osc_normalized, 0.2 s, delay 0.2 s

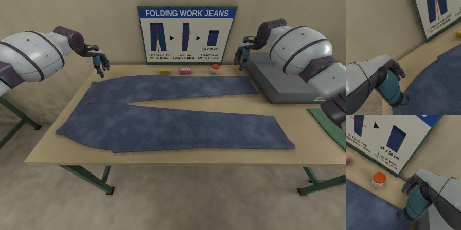R 1026 -419 900, 1 0 -100, 100 -1 1, 58, tips 21 20 153, 30 97 154, 6 98 154. L 978 427 881, 1 0 -100, -100 0 -1, 55, tips 21 -20 153, 30 -96 155, 6 -96 154. Base. Head 0 49. Camera 235 0 1312, 66 0 -75, 0 -100 0

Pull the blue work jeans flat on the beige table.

[-0.017, -0.032, -0.011, 0.000, 0.000, 0.000, 0.05, 0.002, -0.015, 0.001, 0.000, 0.000, 0.000, 0.000, -0.007, 0.000, 0.000, 0.000, 0.000, 0.000, 0.000, 0.000, 0.06, 0.000, 0.000, 0.000, 0.000, 0.000, 0.000, 0.000, 0.000, 0.000, 0.000, 0.000, 0.000, 0.000, 0.000]
